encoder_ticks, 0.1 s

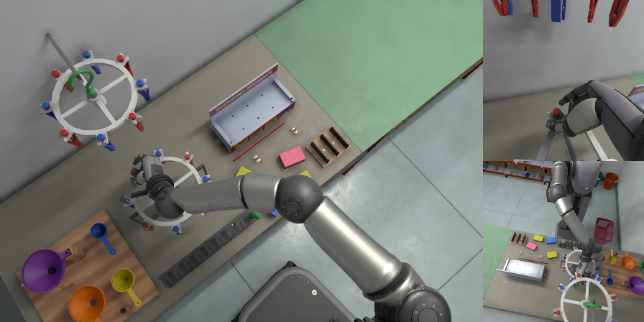R joints 100 4 49 64 53 46 -25, 706 31 160, 51 45 -73, 66 -75 0, 19, tips 13 18 105, 13 61 106, 6 37 62, -8 34 55. Torso joints 762. Base. Camera 331 9 1092, 21 -20 -96, -70 -72 0
3183,2096,2610,2771,2646,2568,1768,19,13,18,105,13,61,106,6,37,62,-8,34,55,762,0,0,2048

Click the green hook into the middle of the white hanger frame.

3196,2102,2613,2782,2654,2572,1762,19,13,17,105,13,61,106,6,37,62,-8,34,55,762,0,0,2048
